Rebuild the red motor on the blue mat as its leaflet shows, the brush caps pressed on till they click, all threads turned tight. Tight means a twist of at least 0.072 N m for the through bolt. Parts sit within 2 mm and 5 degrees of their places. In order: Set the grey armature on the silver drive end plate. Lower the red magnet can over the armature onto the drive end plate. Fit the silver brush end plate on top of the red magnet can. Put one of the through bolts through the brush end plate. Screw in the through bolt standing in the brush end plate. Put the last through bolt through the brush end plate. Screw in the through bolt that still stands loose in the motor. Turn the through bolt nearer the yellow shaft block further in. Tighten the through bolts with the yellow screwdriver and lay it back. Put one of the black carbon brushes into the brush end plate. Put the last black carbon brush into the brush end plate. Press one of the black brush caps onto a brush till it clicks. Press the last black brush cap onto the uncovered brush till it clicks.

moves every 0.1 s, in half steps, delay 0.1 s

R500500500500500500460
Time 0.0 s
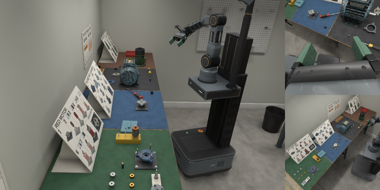C526 R571619743433555451443504582094e641560697

R494498498500500500460
R485498496501502498460
R471496494504506498500
R452490491506508500460
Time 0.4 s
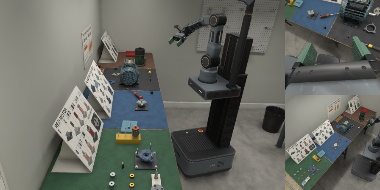C526 R566618742432557454445503584078e641560697

R442488488506508500466
R441490486507510498500
R452492491505510497500
R468492494503508500500
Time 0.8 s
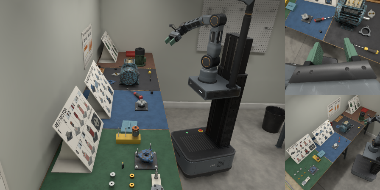C526 R554616740430560461451500587049e641560697

R484496497
R494498498
hold
hold
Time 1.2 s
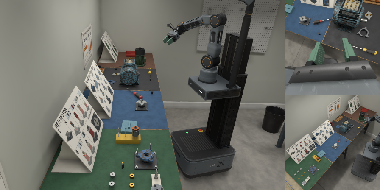C526 R553615739429560461452500588049e641560697

hold
B496500506
B487500521
B477499540
B471499551
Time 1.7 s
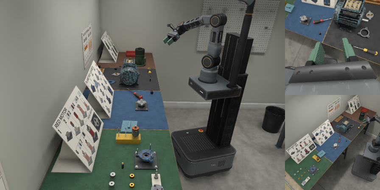C526 R554616736431560459449500586049e647560698

B471499549
R498500499 B477499538
R498500499 B488500520
R497502500501500498500 B500500508
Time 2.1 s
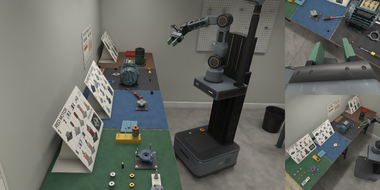C526 R562615726437559449437500578049e657560700

R496502502 B510500511
B518500525
R500500497 B525501540
R498500496 B532501552
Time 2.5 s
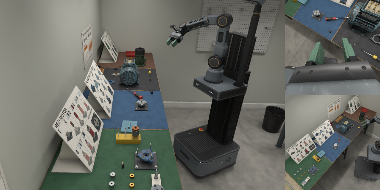C526 R556615718440560447433500575049e651560696

B537502559
B542502565
B545503571
B547503574
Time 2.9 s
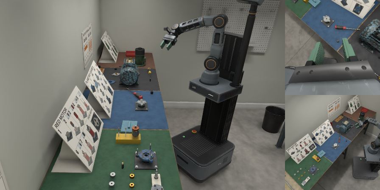C526 R541615688451560436420500561049e638560683

R500500497 B547503574
B546503572
B543503568
B540503561
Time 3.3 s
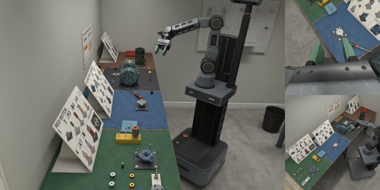C526 R531615647467560427409500541049e627560666

B535502552
R500500503 B528502542
B520501531
B513501519
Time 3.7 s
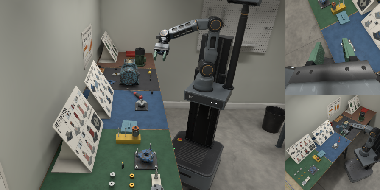C526 R530615618480560423403500525049e622560654

B506501507
R500500503
hold
hold
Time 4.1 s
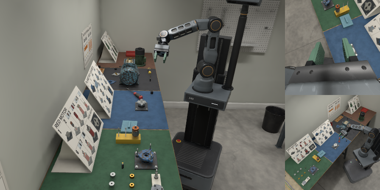C526 R530615616481560422403500524049e621560652

R498500499
hold
hold
hold
R496508489 B500500500
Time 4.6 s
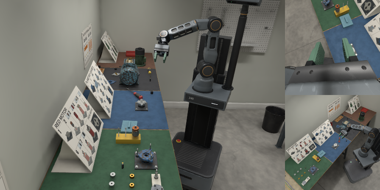C526 R530615616481560422403500524049e621560652

R492516475
R485530456503500500500
R479544438504502498500
R475552424504504498500
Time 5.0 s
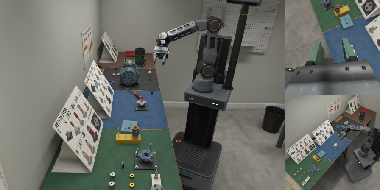C526 R527621608481561423403500524049e615560652

R473556417506504500500
R473556414506506500500
R472556416504508498500
R472558416503508500500
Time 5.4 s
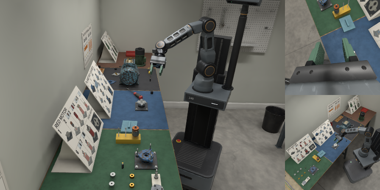C526 R521633590479565427404500528049e603562647

R470558414503508500500
R470558414504510498500
R472556416506510500500
R472556413504512501500
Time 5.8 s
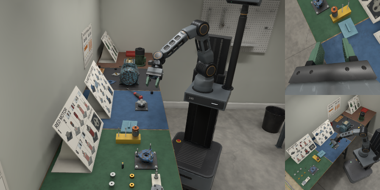C526 R515646571475567430406501534049e591568636

R472558413503512500500
R470558414504512498500
R470556414504514498500
R470556414504514498500
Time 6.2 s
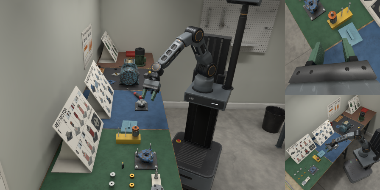C526 R508659552470570435409500542049e581578623

R470556414504514498500
R473548427501512498500
R480538441500510500500
R487524460500508500500
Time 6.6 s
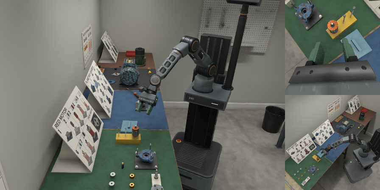C526 R502672534465573441414500551049e574590611

R491512477500506500500
R495504490
hold
hold
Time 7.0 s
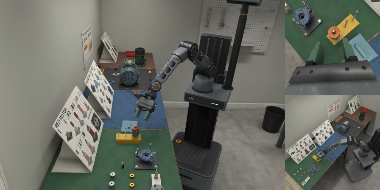C526 R501674531463573442416500554049e573593609

hold
R495506496
R492514491
R486528483
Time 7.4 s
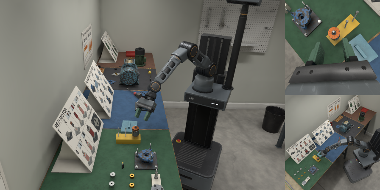C526 R500676529463573442416500554049e573595608

R480538478
R476544472
R476544469
R479540469
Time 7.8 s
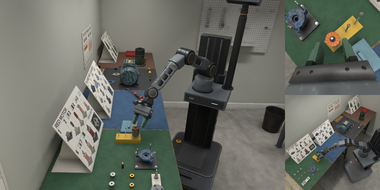C526 R495685524463573442416500554049e568606603

R481536473
R486526480
R490516487500500500500
R495506493
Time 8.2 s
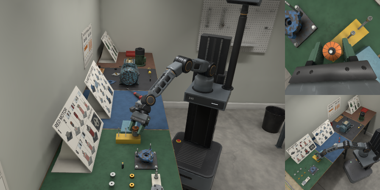C526 R492692519464573442416500554049e566616600

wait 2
R500498500500500500460
R500500500500500500460
R500500500500500500460
R500500500500500500460
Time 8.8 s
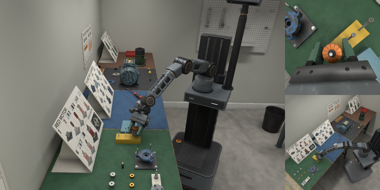C526 R492691519463573442416500554040e566617600

R500500500500500500490
R500500500500500500490
R500500500500500500490
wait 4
R500488500
R500472500
R500440500
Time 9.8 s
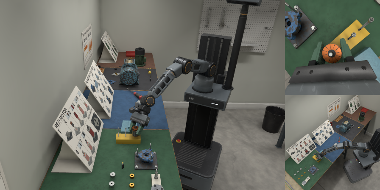C526 R492690519464573442415500553039e566615600

R504420508
R513426537
R521444568500498500500
R526460587
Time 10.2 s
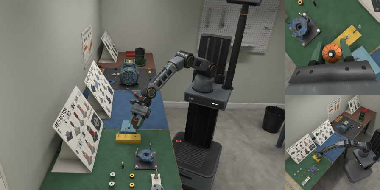C526 R494676524464573442415500553039e570600606

R528472594500498500500
R531480597
R531484600
R530488601
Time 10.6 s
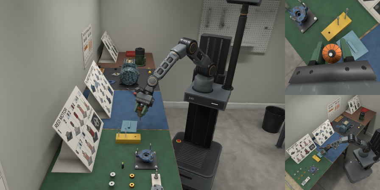C526 R500670545464572441415500552039e575584618

R530490601
R532494601503500500500
R532496601
R530500601500502500500
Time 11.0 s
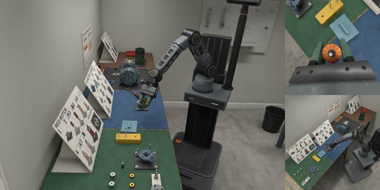C526 R508668570464573442415500552039e581574630

R530502601500504500500
R527500601501506498500
R520500603501508498500
R507502606500510500500
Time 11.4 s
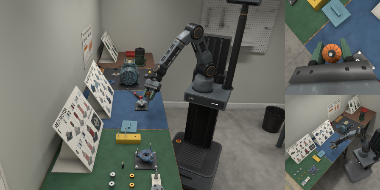C526 R513667589462573443417500556039e587568640

R497504605500512500500
R490510604500514500500
R488518600500516500500
R488526592501514498500
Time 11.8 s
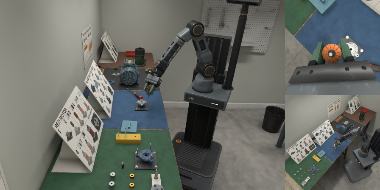C526 R512669612456573447423500563039e588567648

R488530579501512498500
R492524556500508500500
R496514533500506500500
R497506516
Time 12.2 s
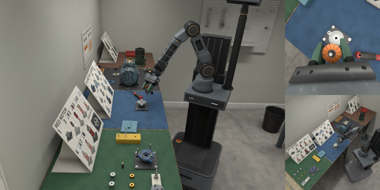C526 R510675628453573451428500570039e584569652

hold
hold
hold
R497498495
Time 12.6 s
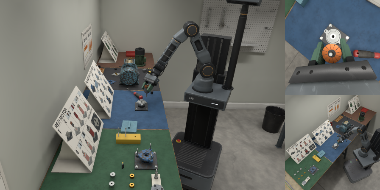C526 R510675628452573451428500570039e583569652

R490500487
R479502475
R470502467
R467504464
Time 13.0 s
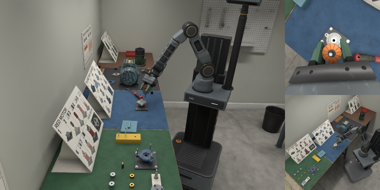C526 R504676622453573451428500570039e580571650

R470504467
R481506479
R492510491
hold
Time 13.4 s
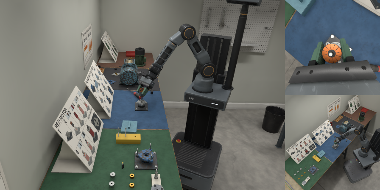C526 R500678618452573451428500570039e576574647

hold
hold
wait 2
R500500500
R500504500
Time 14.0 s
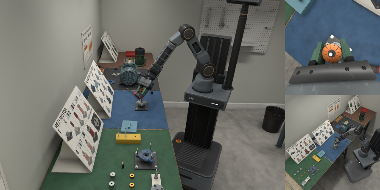C526 R500679618452573451428500570039e576574647

R500508500
R503508500
R503508500
R502508501
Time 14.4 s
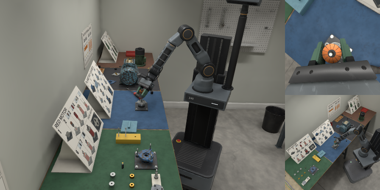C526 R500681618452573451429500570039e574575647

R500508500
R500508500
R500508500
R500508500
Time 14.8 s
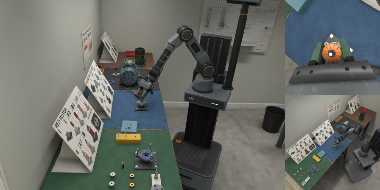C526 R500684618452573451428500570039e572577647

R500506500
R500506500
R500508500
R500508500
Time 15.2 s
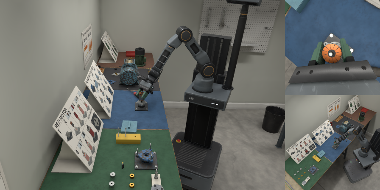C526 R500686618452573451428500570039e571578647

R500508500
R500508500
R500506500
R500498500
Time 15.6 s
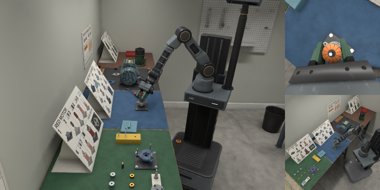C526 R500687618452573451428500570039e570578647

hold
hold
hold
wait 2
R500500500500500500517
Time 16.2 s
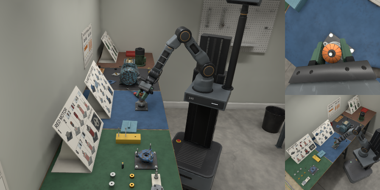C526 R500687618452573451428500570039e570578647

hold
hold
hold
hold
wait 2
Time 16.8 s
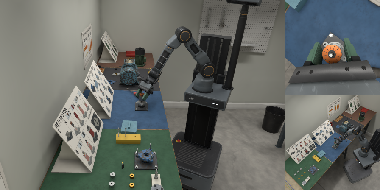C526 R500687618452573451428500570056e570578647

hold
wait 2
R506488505
R511474512500500503526
R516452521
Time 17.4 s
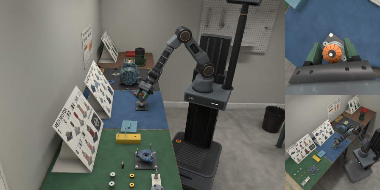C526 R502684619452573451428500570056e573576648

R514432527500504500500
R486418525497518500500
R455414519496530505500
R441420513495532506500
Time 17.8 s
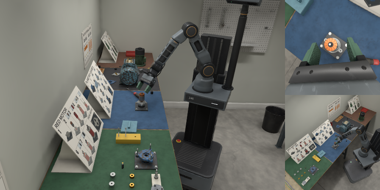C526 R500669624447572455435500576078e584569650

R444430510495530506500
R457446508498522506500
R473468504499514504500
R487484502
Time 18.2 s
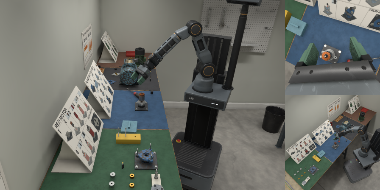C526 R490656627436568465451500587082e588567649

hold
hold
hold
B502500497
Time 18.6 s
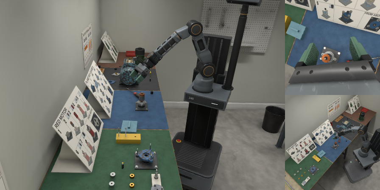C526 R489654627435568465453500588082e588567649

B507500489
B515500477
B523499464
B530499453
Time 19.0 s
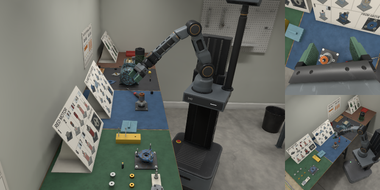C526 R482654632432568471460499592082e584567646

R499500502500502500500 B536498445
B542498439
B546497433
B549497428
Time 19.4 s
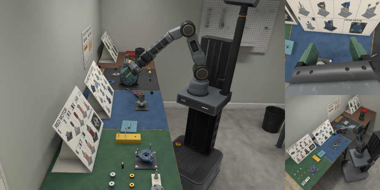C526 R470654642428568483477499597082e572567639

R499500502 B550496425
B550496425
B550496426
B548497431
